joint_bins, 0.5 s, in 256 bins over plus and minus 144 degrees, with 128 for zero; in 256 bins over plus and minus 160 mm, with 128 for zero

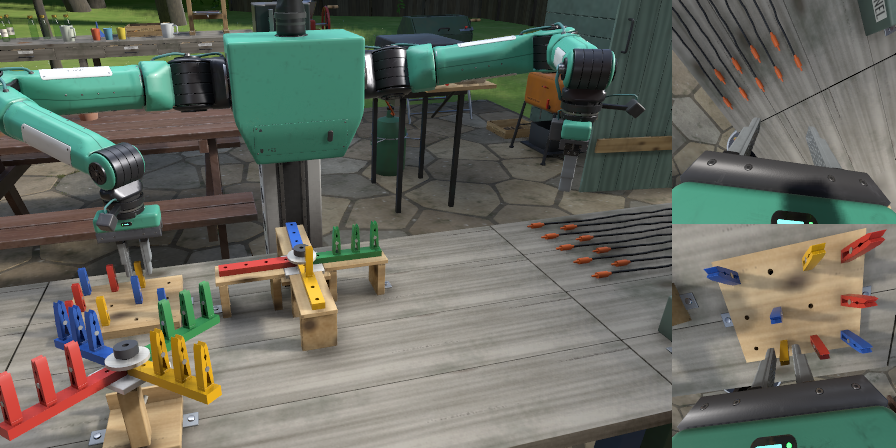R joints 105 76 -117 124 -95 77 48, 442 -380 58, 0 0 -100, 0 -100 0, 24. L joints 116 70 -111 101 -81 92 -99, 544 458 195, 0 0 -100, 78 -63 0, 68. Torso joints 570. Base. Camera 1353 -202 566, -87 21 -44, 24 97 -1

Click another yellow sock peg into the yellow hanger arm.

128 128 128 128 129 129 128 0 128 128 128 128 128 128 128 157 128 128 128 128
